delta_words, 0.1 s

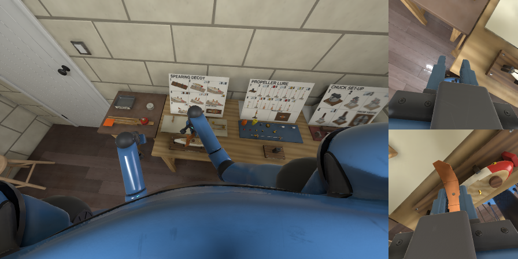R 2 755 394, 0 100 0, 80 1 -60, 23. L -313 706 318, -10 91 41, 97 0 25, 28. Camera 863, 0 87 49, 100 0 0

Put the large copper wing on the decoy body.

R right 17 up 2 near 27 ccw 18 tipright 1 close 23 L right 0
